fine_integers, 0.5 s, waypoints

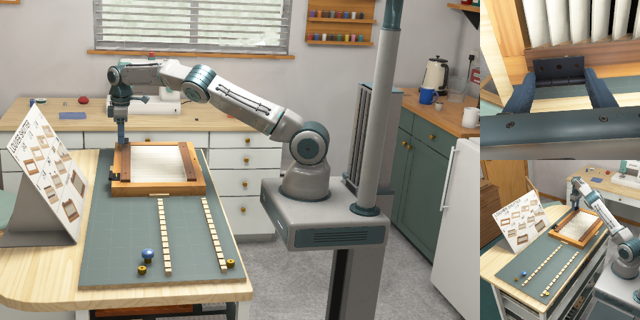R 616 -415 88, 0 0 -100, 2 100 0, 59. Base. Camera 617 1550 708, -21 -92 -33, -98 20 6
61639,-41508,8766,-365,-31401,-13,5933,0,0,0

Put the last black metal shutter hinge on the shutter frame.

61848,-41479,8651,-363,-31370,-14,4928,2263,-1,-5
